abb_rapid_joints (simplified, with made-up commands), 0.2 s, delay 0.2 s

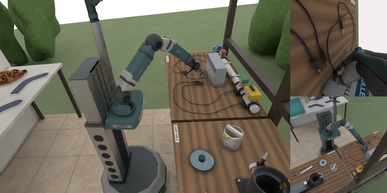R joints -42 41 92 2 -65, 580 435 56, 64 -15 -75, 1 98 -19, 3, tips 16 34 125, 16 60 127, 6 45 63. Torso joints 547. Base. Camera 367 -790 839, -17 77 -61, 99 13 -11
MoveAbsJ [-41.9,40.8,92.3,2.4,-64.8], v10, fine, tool0;
g_MoveTo 3.4;
Set_thumb [16.1,34.0,124.8];
Set_index [16.5,59.5,126.7];
Set_middle [6.2,45.2,62.7];
Set_torso [547.0];
Set_base [0.0,0.0,0.0];

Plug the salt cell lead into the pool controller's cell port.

MoveAbsJ [-41.5,42.0,90.2,3.2,-65.2], v50, fine, tool0;
g_MoveTo 0.0;
Set_thumb [17.1,45.1,121.4];
Set_index [18.0,46.8,122.7];
Set_middle [6.1,44.8,63.2];
Set_base [0.1,0.0,0.0];
